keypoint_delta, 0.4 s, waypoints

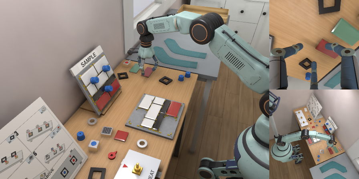R 61 668 1064, 2 100 -2, 40 1 92, 70, tips 0 -43 145, 37 21 146, -37 21 146. Base. Camera 732, 0 61 79, 100 1 0

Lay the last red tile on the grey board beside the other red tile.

R504514536498500507495500498i500500500m500500500 B500500500
